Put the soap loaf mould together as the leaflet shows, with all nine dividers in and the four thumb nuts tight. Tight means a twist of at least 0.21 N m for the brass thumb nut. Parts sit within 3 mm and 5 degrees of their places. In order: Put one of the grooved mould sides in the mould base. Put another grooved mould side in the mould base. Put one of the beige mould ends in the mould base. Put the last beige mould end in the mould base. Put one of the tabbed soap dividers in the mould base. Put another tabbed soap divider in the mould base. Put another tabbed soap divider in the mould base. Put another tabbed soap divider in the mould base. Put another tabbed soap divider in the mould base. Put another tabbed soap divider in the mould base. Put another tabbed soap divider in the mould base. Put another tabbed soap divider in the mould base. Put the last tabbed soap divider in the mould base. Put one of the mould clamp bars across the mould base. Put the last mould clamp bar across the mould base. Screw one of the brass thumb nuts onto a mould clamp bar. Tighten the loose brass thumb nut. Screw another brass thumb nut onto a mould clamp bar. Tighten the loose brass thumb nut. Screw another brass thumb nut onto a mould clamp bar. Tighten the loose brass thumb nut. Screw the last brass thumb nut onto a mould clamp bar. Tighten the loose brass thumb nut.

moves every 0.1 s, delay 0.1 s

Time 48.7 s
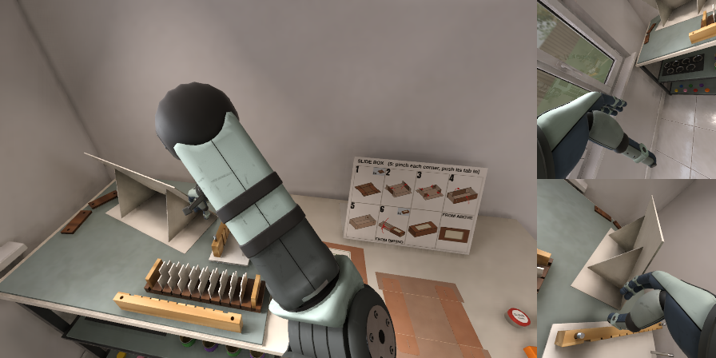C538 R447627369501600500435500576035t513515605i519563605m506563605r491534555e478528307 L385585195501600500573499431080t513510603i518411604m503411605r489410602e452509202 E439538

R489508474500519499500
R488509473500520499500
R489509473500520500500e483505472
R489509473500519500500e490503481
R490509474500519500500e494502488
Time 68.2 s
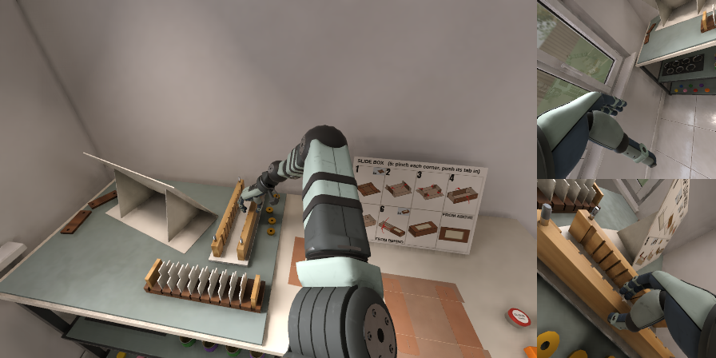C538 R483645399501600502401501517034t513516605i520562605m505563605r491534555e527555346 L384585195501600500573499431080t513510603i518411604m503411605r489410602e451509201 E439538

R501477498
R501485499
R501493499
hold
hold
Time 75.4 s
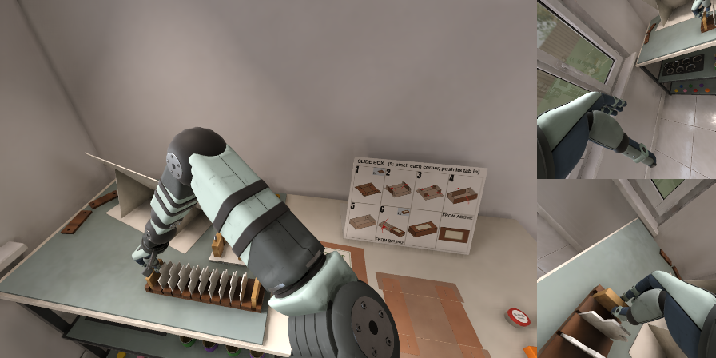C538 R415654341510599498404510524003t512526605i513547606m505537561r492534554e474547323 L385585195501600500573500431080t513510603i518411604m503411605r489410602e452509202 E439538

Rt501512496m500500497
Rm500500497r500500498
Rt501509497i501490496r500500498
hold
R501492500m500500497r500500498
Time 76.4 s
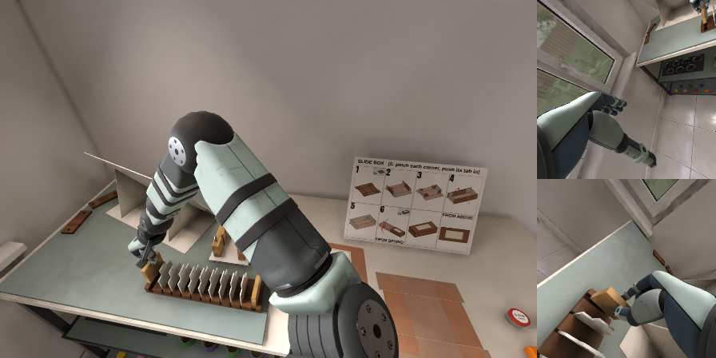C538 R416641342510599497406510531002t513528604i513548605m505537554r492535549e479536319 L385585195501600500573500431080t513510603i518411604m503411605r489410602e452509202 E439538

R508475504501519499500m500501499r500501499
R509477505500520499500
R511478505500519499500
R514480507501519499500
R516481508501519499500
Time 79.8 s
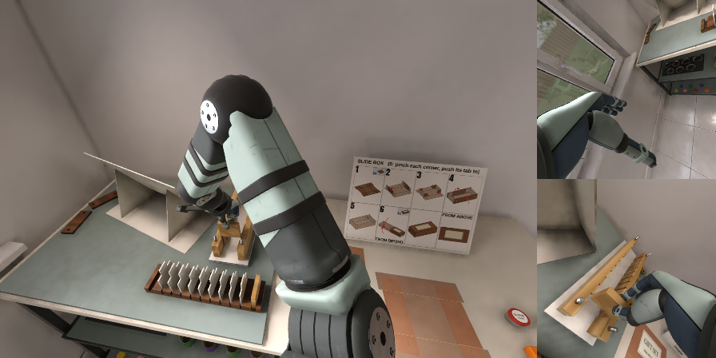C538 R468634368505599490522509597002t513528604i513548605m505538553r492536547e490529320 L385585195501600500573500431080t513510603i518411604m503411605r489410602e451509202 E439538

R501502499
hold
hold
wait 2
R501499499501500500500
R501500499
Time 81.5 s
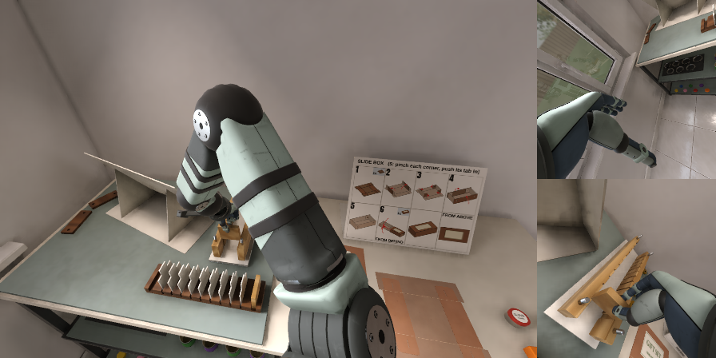C538 R468638368506599492523507597002t513528604i513548605m505538553r492536547e487531321 L385585195501600500573499431080t513510603i518411604m503411605r489410602e452509202 E439538

hold
hold
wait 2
R502507499500500501500
R502515499500500503500
R503519499500500503500
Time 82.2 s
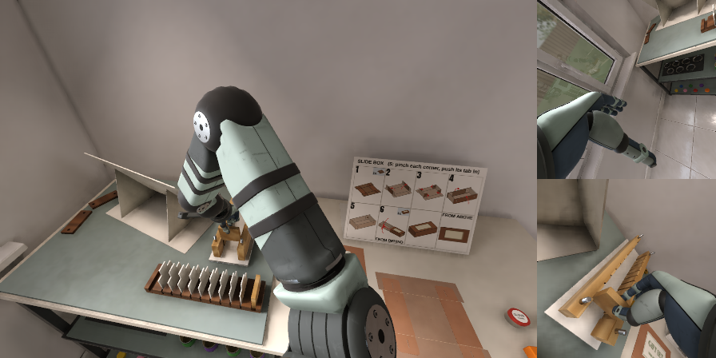C538 R468642369504600491522507597002t513528604i513548605m505538553r492536547e487533323 L385585195501600500573500431080t513510603i518411604m503411605r489410602e451509202 E439538

R502519499501500503500
R502519499501500503500t502510497
R502517499500500503500
R502512499500500503500
R502506499
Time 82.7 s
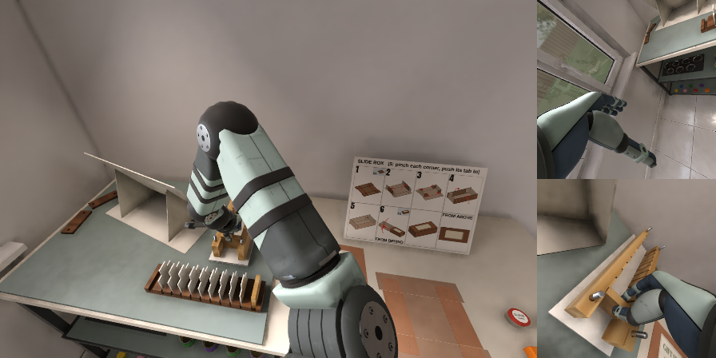C538 R469651368499600492522508597002t513528604i513548605m505538553r492536547e486539327 L385585195501600500573499431080t513510603i518411604m503411605r489410602e452509202 E439538

hold
hold
R500499499
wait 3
Rt501505499i501495499
Rt500501500i500499500
Rt500499500i500501500
hold
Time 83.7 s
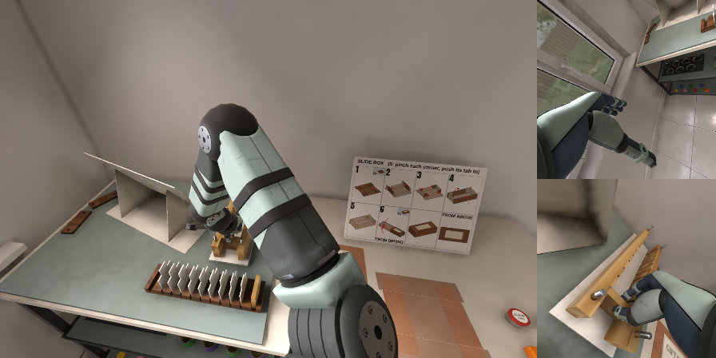C538 R469652368498600492522508597004t513527604i513550606m505538553r492536547e486540328 L385585195501600500573500431080t513510603i518411604m503411605r489410602e451509202 E439538

Rt500499500i500501500
Rt500499500
Rt500495500i499504500
Rt500496500i499504499
Ri499504499m500500502r500499502
Rt501500500i500503500m500498503r500499504
Rt500501500i500502500m500499506r500498505
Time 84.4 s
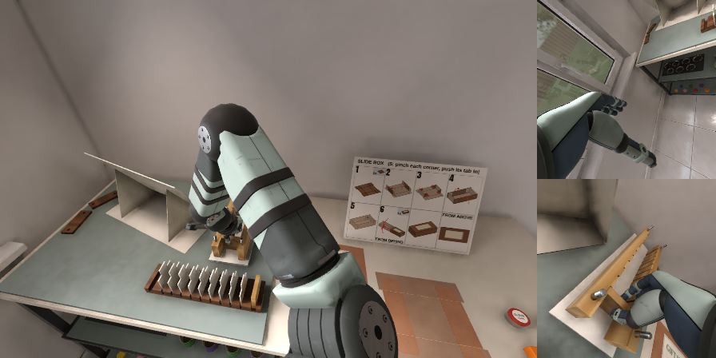C538 R469652368498600492522508597011t513522604i513554605m505538554r492535548e486540327 L385585195501600500573499431080t513510603i518411604m503411605r489410602e451509202 E439538

Rm500500504r500499505
Rm500500503r500499504
Rm500500502r500500503
hold
Rm500500502
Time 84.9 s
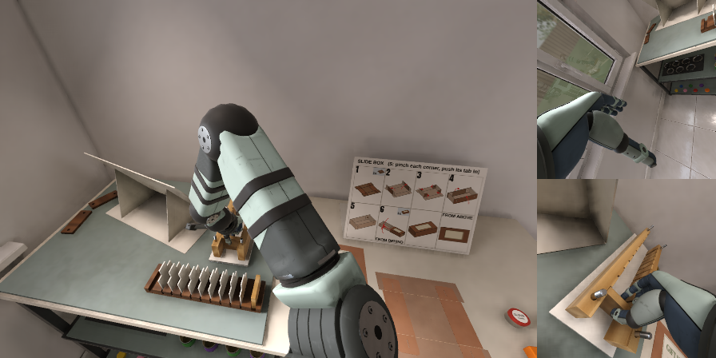C538 R469652368498600492522508597010t513523604i513556605m505536559r492534555e486540327 L385585195501600500573500431080t513510603i518411604m503411605r489410602e451509202 E439538

R501492499m500500502
R501479499
R500465498m500500502
R500457497
R499454492500499499500
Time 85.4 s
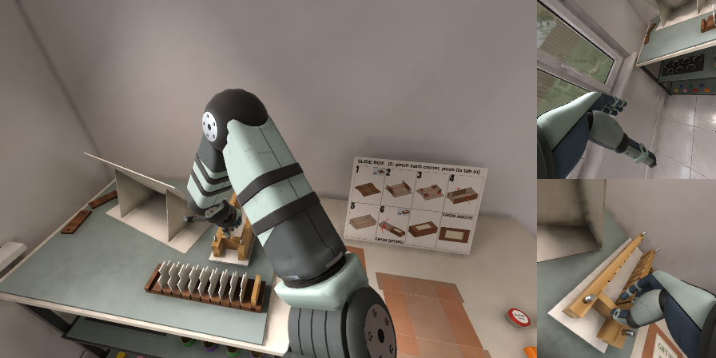C538 R469637368498600492522508597010t513523604i513556605m506536562r492534555e491530323 L385585195501600500573500431080t513510603i518411604m503411605r489410602e451509202 E439538

R497453485500498500500
R495457474500495500500
R494463464501491500500
R492471456502488501500
R489475450502486501500
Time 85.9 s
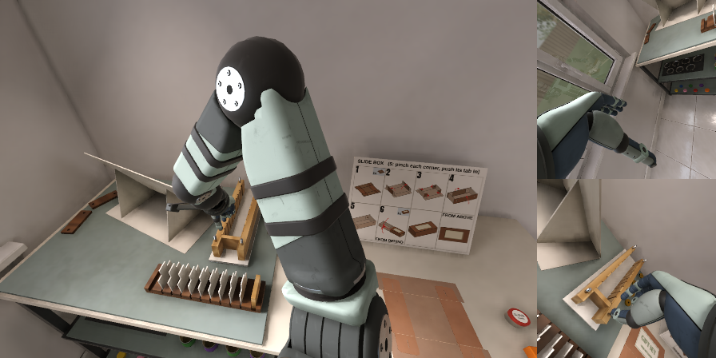C538 R466619353499600494510506599010t513523604i513556605m506536562r492534555e500515307 L385585195501600500573499431080t513510603i518411604m503411605r489410602e451509202 E439538

R486477450501486501500
R481475453501486501500
R478474460501485501500e514489473
R476474468501484501500e519494493
R478476479501484502500e522500518
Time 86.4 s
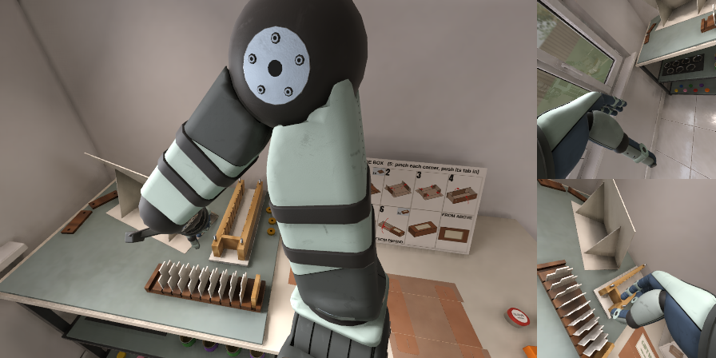C538 R456606331499600497483503598010t513523604i513556605m506536562r492534555e507508293 L384586195501600500573500431080t513510603i518411604m503411605r489410602e451509203 E439538

R481480488501482503500e523505531
R484484493501481503500e520508532
R484485495501481503500e517509528
R484484496501481503500e515509525
R484484497501481503500e514510523
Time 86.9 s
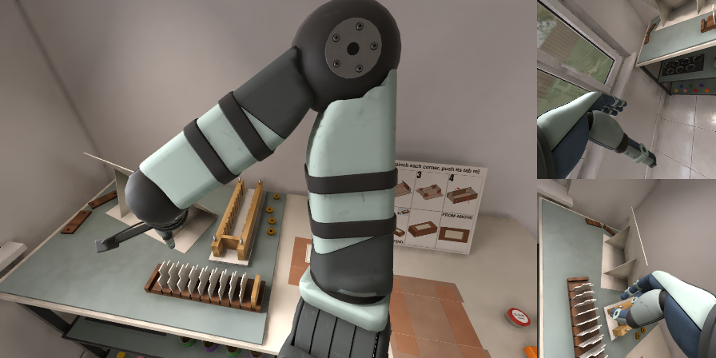C538 R445595326495600498448499585010t513523604i513556605m506536562r492534555e518511307 L384585195501600500573500431080t513510603i518411604m503411605r489410602e451509202 E439538

R483484499501481503500e513511522
R483485501501481503500e511514525
R483485502500481503500e510518529
R484485503500481503500e508520529
R486487504500483503500e506518524
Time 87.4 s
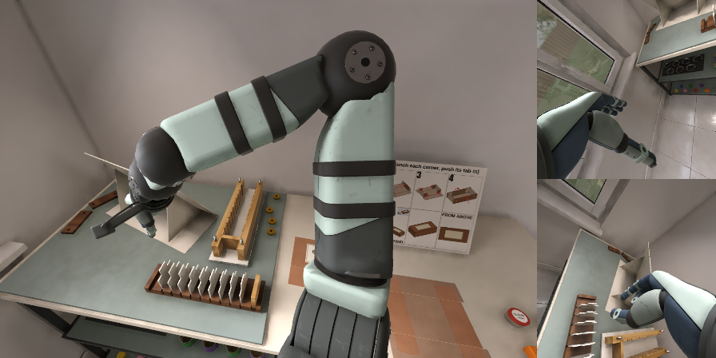C538 R436588327491600496422496563010t513523604i513556605m506536562r492534555e524519320 L384585195501600500573500431080t513510603i518411604m503411605r489410602e451509202 E439538

R490490503500487502500e503514517
R494493501500492502500e501509510
Re500504505
R500498499
hold
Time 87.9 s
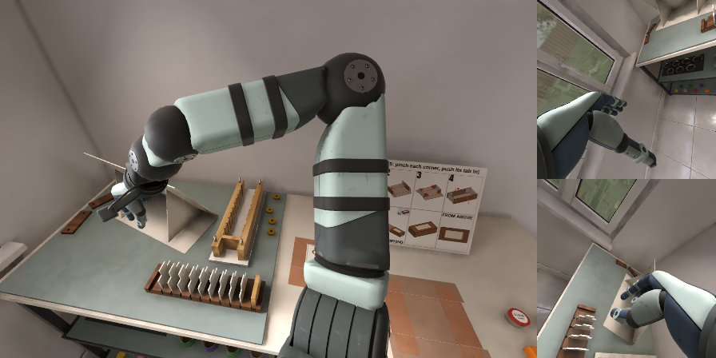C538 R433586328490599495416494555010t513523604i513556605m506536562r492534555e525523325 L384586195501600500573500431080t513510603i518411604m503411605r489410602e451509202 E439538

hold
B501502498
B506506490
B513512480
B520519469
B526526458
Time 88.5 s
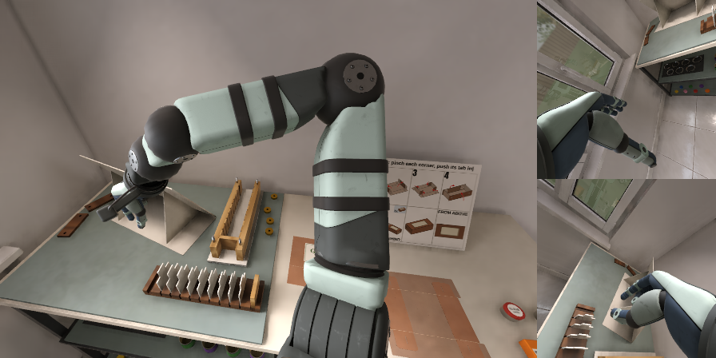C538 R432585328489599495417494555010t513523604i513556605m506536562r492534555e523523325 L384585195500600500573500431080t513510603i518411604m503411605r489410602e447509202 E439538

B532531449
B538535441
B544539433
B547542428
B550545424
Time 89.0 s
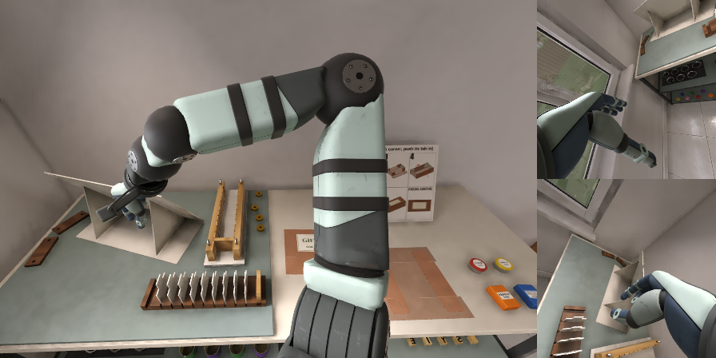C538 R433586328490599495417494555010t513523604i513556605m506536562r492534555e524523325 L384586195501600500573500431080t513510603i518411604m503411605r489410602e446509203 E439538

B552547420
B553548418
B553547419
B552546420
B550544424
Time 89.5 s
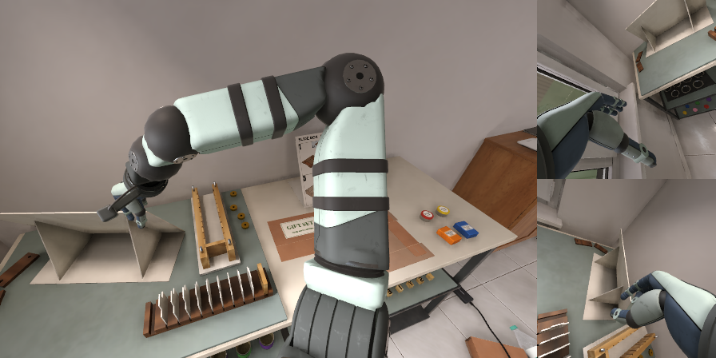C538 R433586328490599495417494555010t513523604i513556605m506536562r492534555e525523325 L384586195501600500573500431080t513510603i518411604m503411605r489410602e447509204 E439538

B547543427
B543539434
B538535441
R503499500 B532530450
B525525459
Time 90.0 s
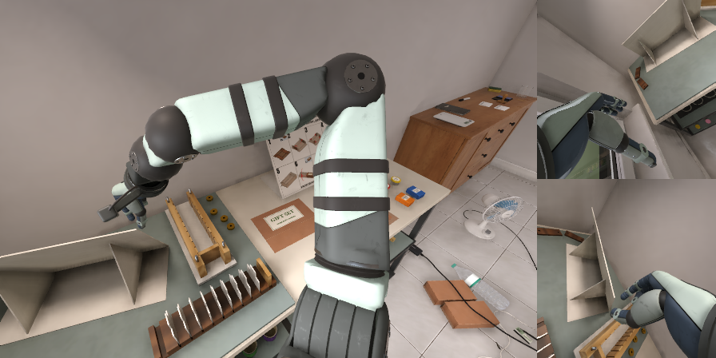C538 R433586328490599495417494555010t513523604i513556605m506536562r492534555e526523325 L385586195501600500573499431080t513510603i518411604m503411605r489410602e450509203 E439538

B520519469
B513513479
B506506490
hold
hold
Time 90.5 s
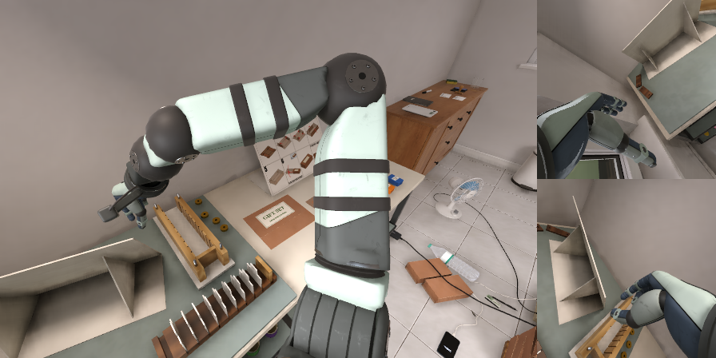C538 R434586328490599495417494555010t513523604i513556605m506536562r492534555e527523325 L385586195501600500573499431080t513510603i518411604m503411605r489410602e453509202 E439538

hold
hold
hold
hold
hold
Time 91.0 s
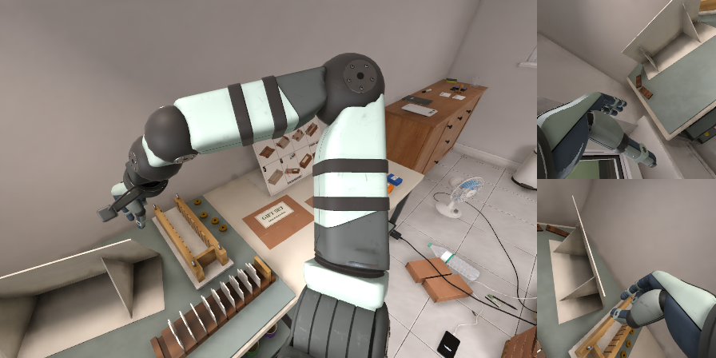C538 R433586328490599495417494555010t513523604i513556605m506536562r492534555e525523325 L384586195501600500573499431080t513510603i518411604m503411605r489410602e451509202 E439538

hold
hold
hold
E506503
E527514
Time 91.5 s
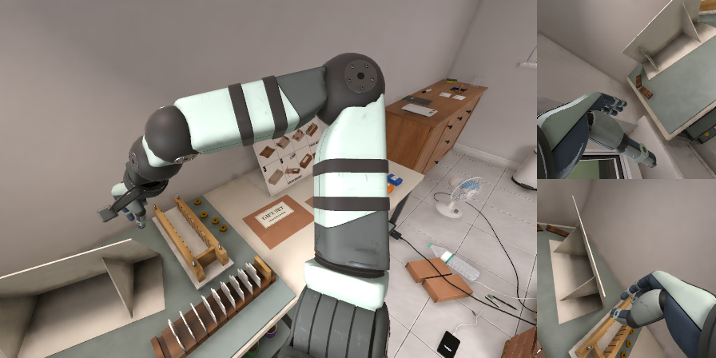C538 R433586328490599495417494555010t513523604i513556605m506536562r492534555e525523325 L384586195501600500573500431080t513510603i518411604m503411605r489410602e451509202 E439538

E559531
E588546
E600553
E590548
E561532
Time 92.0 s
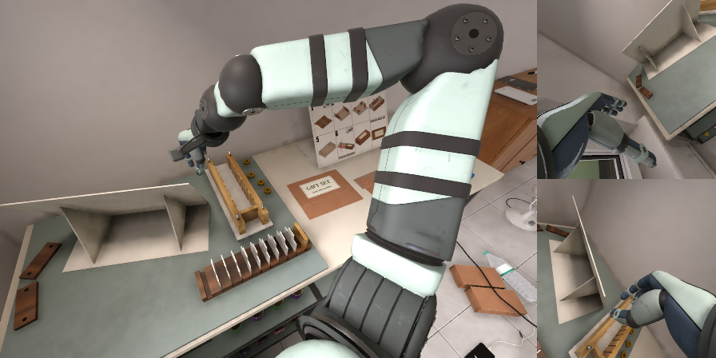C549 R472582347489599499441494581010t513523604i513556605m506536562r492534555e558519312 L380582240500600500544499410080t513510603i518411604m503411605r489410602e445505223 E460548

hold
hold
hold
hold
hold
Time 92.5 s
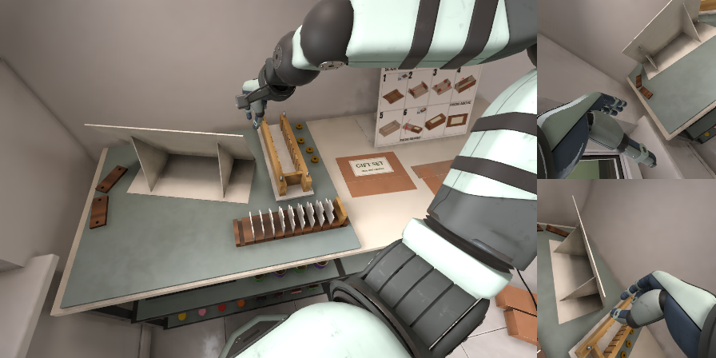C553 R491580351489599501455494589010t513523604i513556605m506536562r492534555e570518303 L383580260500600500529500404080t513510603i518411604m503411605r489410602e445504233 E469553

hold
R508507497501496500500e513512506
R517515494501491500500e528527512
R526523492502486500500e542545516
R531528491503483501500e548560515
R533531490503482501500e547571511
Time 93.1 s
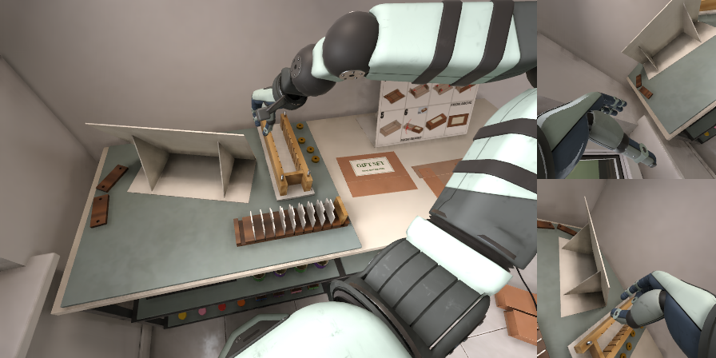C553 R499587349489599501442492581010t513523604i513556605m506536562r492534555e587535309 L383580260501600500529500404080t513510603i518411604m503411605r489410602e445504233 E469553

R533530490503481501500e542576502
R532530490503481500500e535577494
R532531489503482500500
R532530490503483501500
R532530490503482501500e517554473
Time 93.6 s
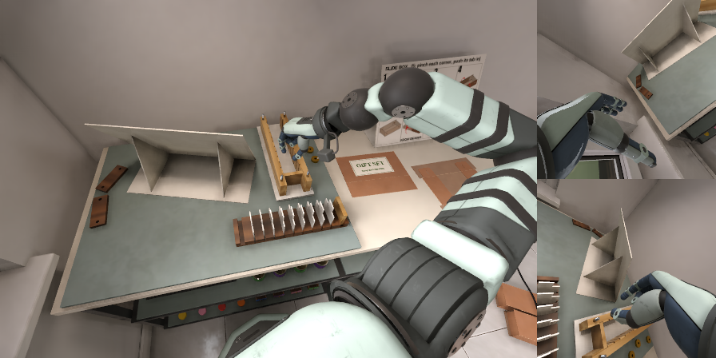C553 R518606344486599502417487554010t513523604i513556605m506536562r492534555e604575304 L383580260500600500529499404080t513510603i518411604m503411605r489410602e445504233 E469553

R533530491503481501500e513542471
R533530491503482501500
R533530491503482501500
R533531490502481501500e507513477
R533531490502481501500e508499480
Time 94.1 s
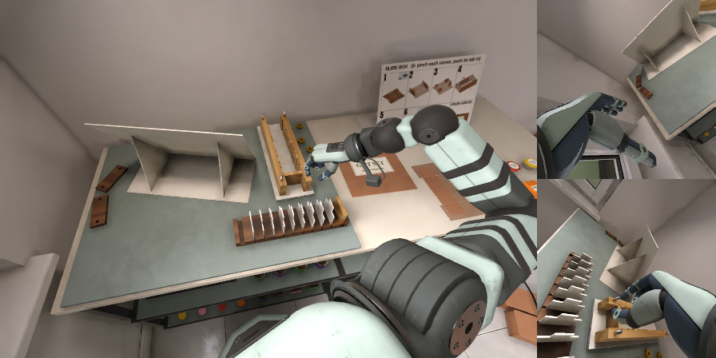C553 R534621340484599501405484526010t513523604i513556605m506536562r492534555e609592289 L383580260500600500529500404080t513510603i518411604m503411605r489410602e444504233 E469553

R533531490502482501500e507494485
R532530491503482502500e506489491
R530529492502483502500e505483499
R523523494502487501500e502487503
R515518495501491500500
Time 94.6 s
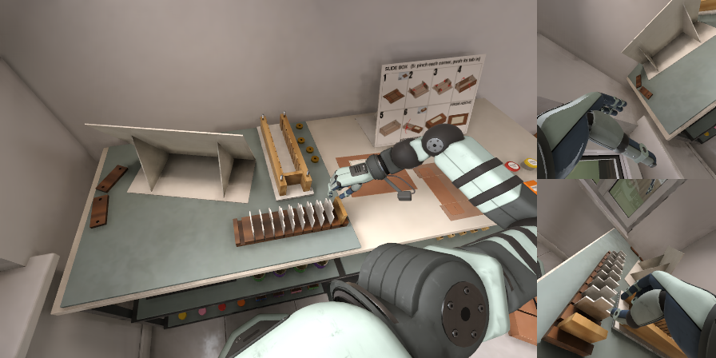C553 R550637336480598498402480495010t513523604i513556605m506536562r492534555e612586285 L383580260500600500529499404080t513510603i518411604m503411605r489410602e444504233 E469553

R507510497
hold
hold
R500498498501500500500
hold
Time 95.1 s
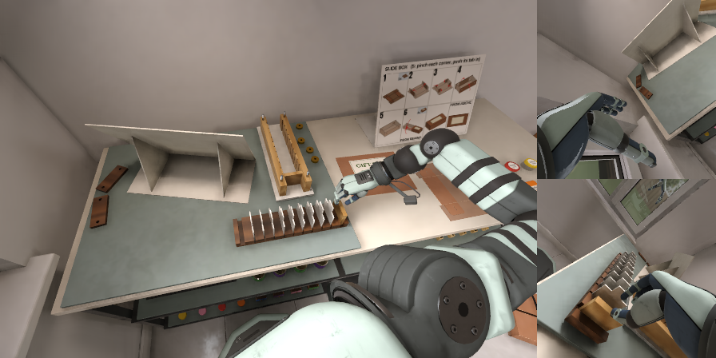C553 R553641335480598497403480489010t513523604i513556605m506536562r492534555e612586285 L383580260500600500529499404080t513510603i518411604m503411605r489410602e444504233 E469553

hold
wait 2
R499499499
R498499499
hold
hold
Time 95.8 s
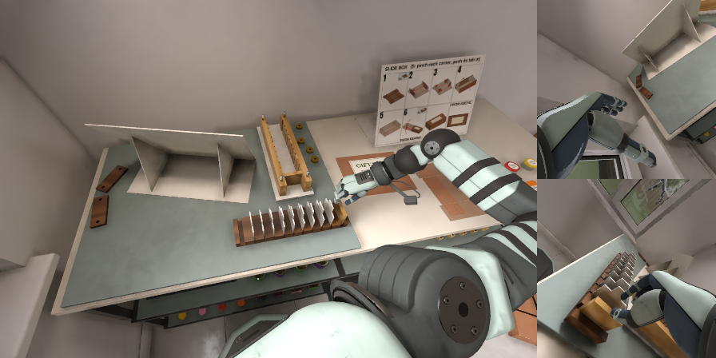C553 R553641335480598498403480489010t513523604i513556605m506536562r492534555e612586285 L383580260500600500529499404080t513510603i518411604m503411605r489410602e444504233 E469553

hold
R501505499500500499500
R503511500500499498500
R502515500
R501514499
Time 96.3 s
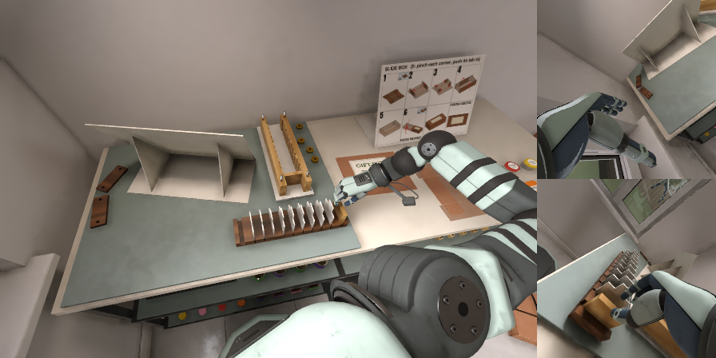C553 R554645335482598498402481488010t513523604i513556605m506536562r492534555e612586286 L383580260500600500529499404080t513510603i518411604m503411605r489410602e444504233 E469553

R500509499
R500505498
hold
hold
hold
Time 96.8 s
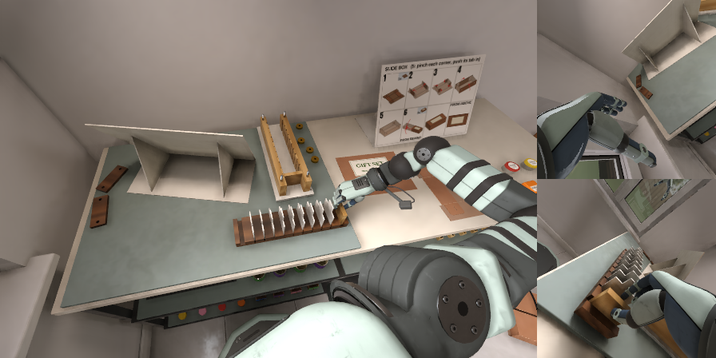C553 R554648335482598498402482488009t513524604i513555605m506536562r492534555e611586287 L383580260500600500529499404080t513510603i518411604m503411605r489410602e444504233 E469553

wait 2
Rt500503500i500497500
Rt500505500i500496500
Ri500495500
Rt500504500i501495500
Rt500504500i501495500
Rt499500500i500498500
Rt500504498i500496498m500500499
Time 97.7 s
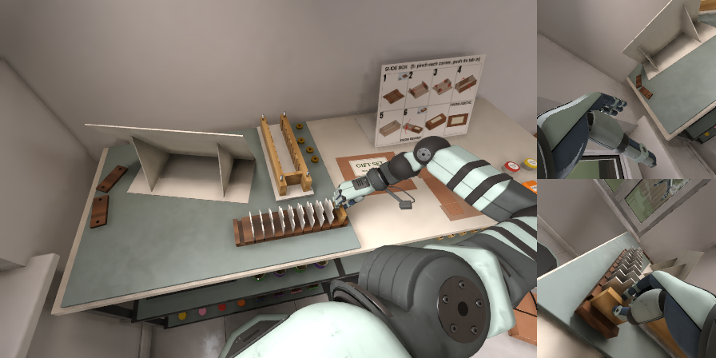C553 R554648335482598498402482488003t513528605i513550606m506536562r492534555e611586287 L383580260500600500529499404080t513510603i518411604m503411605r489410602e444504233 E469553

Rt501509497i501492497m500500497r500500498
Rt501511497i501491497
Rt501510497m500500497r500500497
Rm500500497
Rr500500498
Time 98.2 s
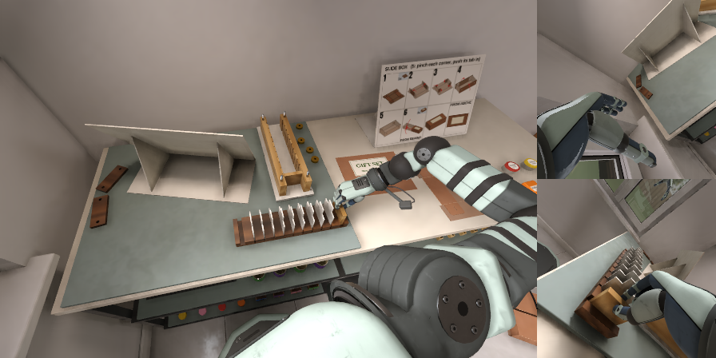C553 R554648335482598498402482488001t513529604i513550605m506537558r492534552e611586287 L383580260500600500529499404080t513510603i518411604m503411605r489410602e444504233 E469553

Rm500500497r500500498
R500492500500501500500
R500480501m500500497r500500498
R500471509500505500500
R502470522500512500500m500500498r500500498
R502472533501517500500
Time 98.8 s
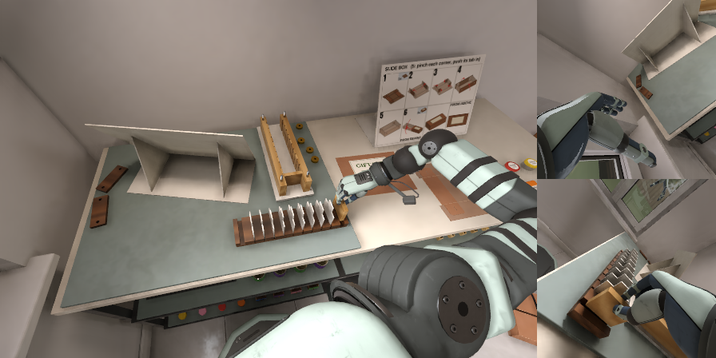C553 R554640338482598499402482494001t513529604i513550605m506537554r492534550e611585287 L383580260500600500529500404080t513510603i518411604m503411605r489410602e444504233 E469553

R499475537501518500500
R495477538501518500500m500501499r500501499
R492479538501518500500
R488481539501519500500
R485485539501519500500
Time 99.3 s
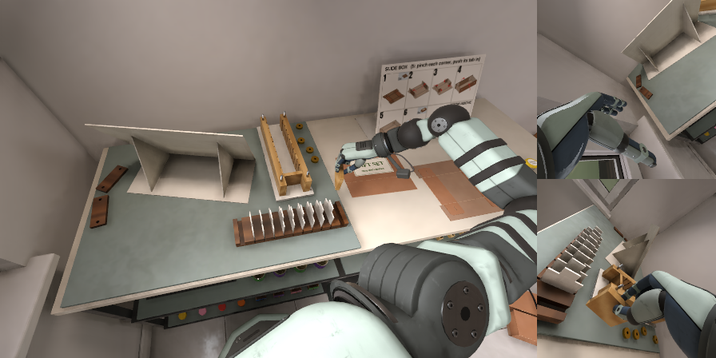C553 R552628359482598506405481526001t513529604i513550605m506538553r492535548e609582293 L383580260500600500529499404080t513510603i518411604m503411605r489410602e444504233 E469553

R482488539501519500500r500501499
R479490540502518500500
R476492539502518500500
R475495538501519500500
R473498536501519499500
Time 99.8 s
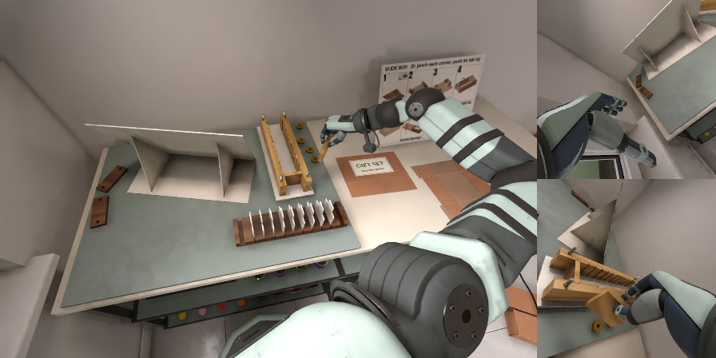C553 R540622383486598513421481559001t513529604i513550605m506538553r492536547e603573305 L383580260500600500529499404080t513510603i518411604m503411605r489410602e444504233 E469553

R472500536501519499500
R471502535501518499500
R470502535501519500500
R470502535501519500500
R469503535501519499500
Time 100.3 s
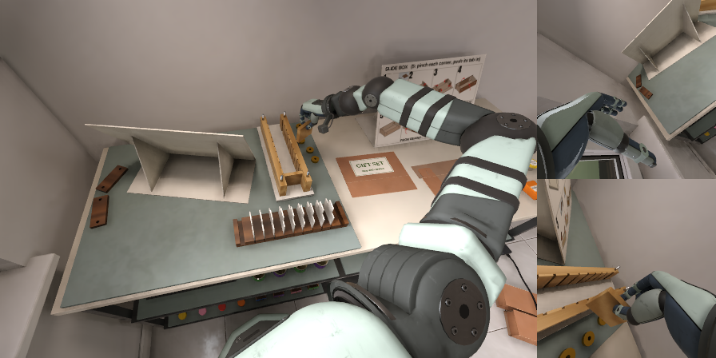C553 R527623401491598518443481580001t513529604i513550605m506538553r492536547e586562321 L383580260500600500529499404080t513510603i518411604m503411605r489410602e444504232 E469553

R469503535501518498500
R469503535501518498500e443500526
R471503534501518499500
R474504530501516499500
R479501524501513499500
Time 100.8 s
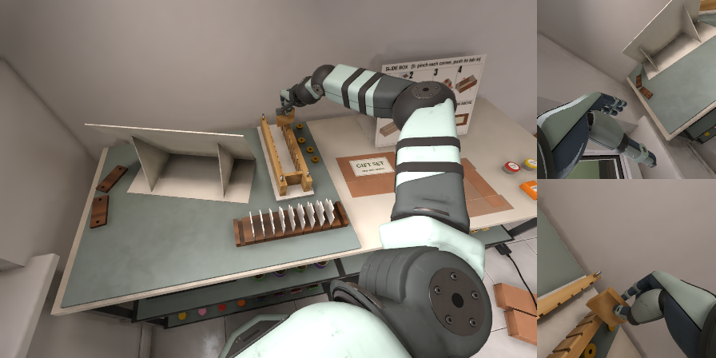C553 R512624420499598520471481594001t513529604i513550605m506538553r492536547e557561333 L383580259500600500529499404080t513510603i518411604m503411605r489410602e445504232 E469553

R483501518501510499500
R489503512501507499500
R494506506501504499500
R498505502
R500503499
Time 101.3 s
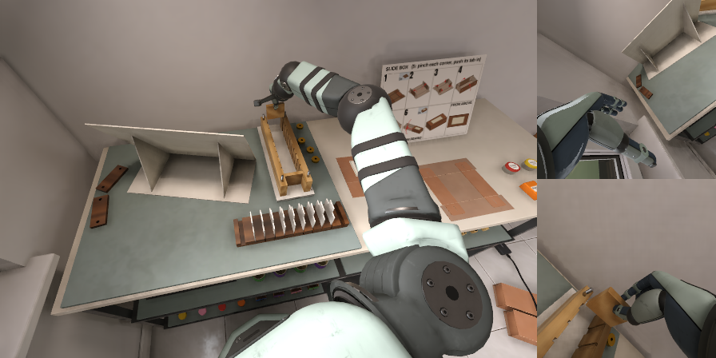C553 R505627428503598521485480597001t513529604i513550605m506538553r492536547e542565335 L384580259500600500529499404080t513510603i518411604m503411605r489410602e445503232 E469553

hold
hold
hold
hold
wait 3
R500498498500501500500
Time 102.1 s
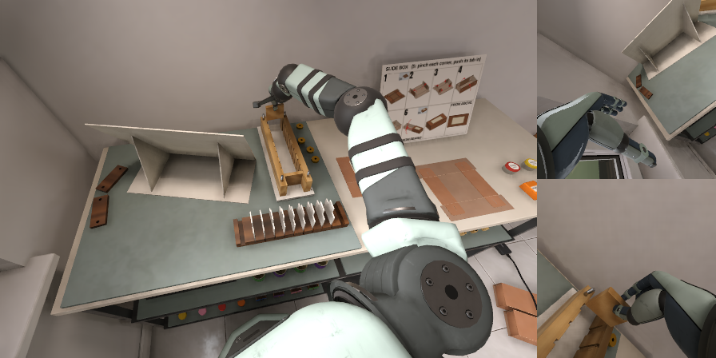C553 R505627428503598521484480597001t513529604i513550605m506538553r492536547e542566335 L384580259500600500529499404080t513510603i518411604m503411605r489410602e445504232 E469553

R501498498t502508498
hold
hold
hold
R501502497500499500500
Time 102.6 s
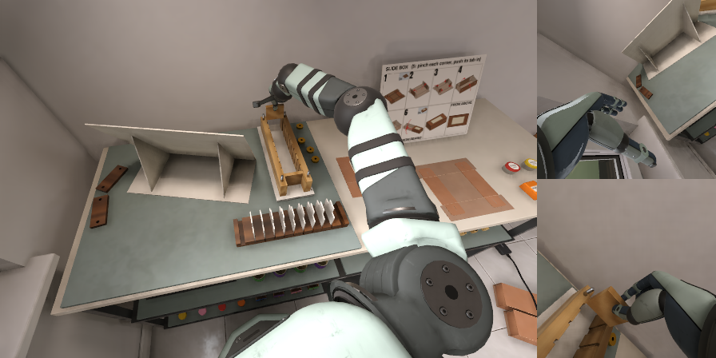C553 R505627428503598521485480597002t514529604i513549605m506538553r492536547e542566335 L384580259500600500529499404080t513510603i518411604m503411605r489410602e445504232 E469553

R502504496
R503505497
R502503498
hold
hold
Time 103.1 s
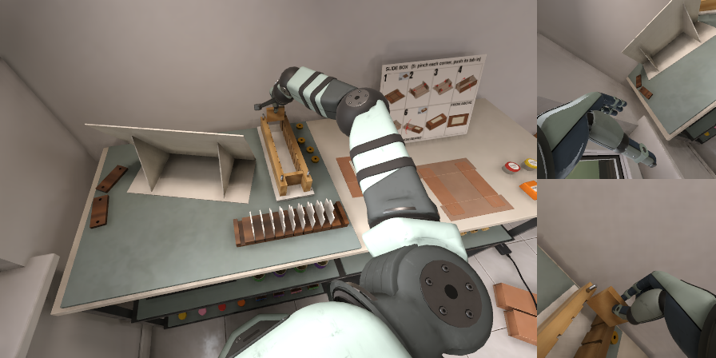C553 R506629427503598521484480597002t514529604i513549605m506538553r492536547e543566335 L384580259500600500529499404080t513510603i518411604m503411605r489410602e445504232 E469553

R500499498
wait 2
R500498498499497499500
R500497498498494498500t500509497
R499498499498495498500
R499499499499497498500
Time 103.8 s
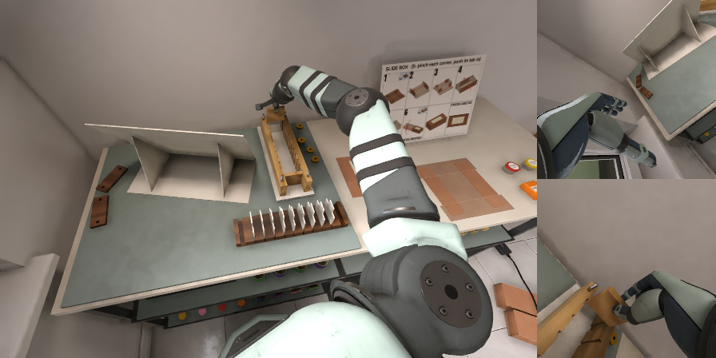C553 R505629427504598519478483596002t514529604i513549605m506538553r492536547e542566335 L384580259500600500529500404080t513510603i518411604m503411605r489410602e445504232 E469553

hold
R500499498500499500500
hold
hold
hold
